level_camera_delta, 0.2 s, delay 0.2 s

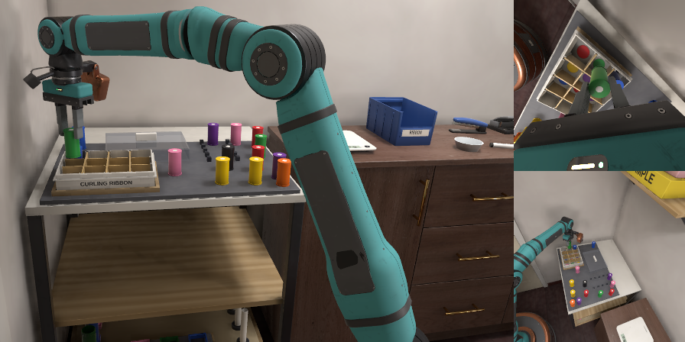R -427 344 1102, 0 100 0, -92 0 40, 34. Camera 481, 2 35 93, 100 -6 0

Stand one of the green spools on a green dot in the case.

R499511498500500500494
